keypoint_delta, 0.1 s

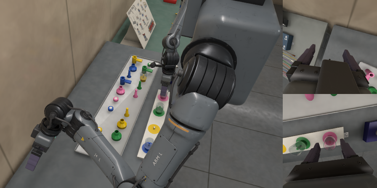R 212 933 1041, 0 100 0, 25 0 97, 66. L -287 788 491, -41 88 -25, 8 31 95, 94. Base. Camera 1010, 6 68 73, 100 -9 0

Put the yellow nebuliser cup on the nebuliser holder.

R490463515499499499500499499 L500500501 B500500500
